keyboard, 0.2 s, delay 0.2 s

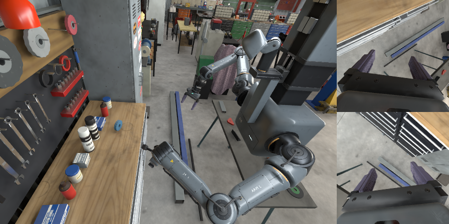R 218 759 1021, -33 92 -22, -75 -11 66, 94. L 0 808 548, -11 87 48, 58 -34 74, 94. Base. Camera 989, 5 64 77, 100 -9 0

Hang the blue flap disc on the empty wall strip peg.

B -7 -12 2.9
